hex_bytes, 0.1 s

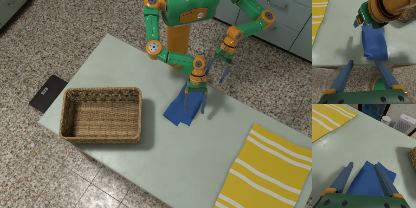R 132 1400 559, -7 73 -68, -100 -7 2, 66. L 231 1386 724, -33 80 -51, -88 -5 48, 66. Camera 2274, -3 92 39, 100 3 0

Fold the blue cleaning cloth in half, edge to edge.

83380E87975981E8A72CF7F282C8967D87FA80F2B5
